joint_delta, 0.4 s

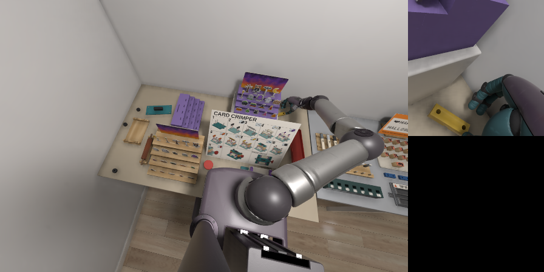R joints 53 89 53 55 -31 33 -56, 671 -244 57, 0 0 -100, 90 44 0, 32, tips 15 24 124, 24 71 125, 6 70 125, -10 40 66, -21 39 59. Torso joints 867. Base. Camera 3 163 881, 42 8 -90, 19 -98 0

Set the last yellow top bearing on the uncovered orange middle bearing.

R491558516456475494479501t500500500i500500500m500500500r500500500l500500500 T501 B500500500
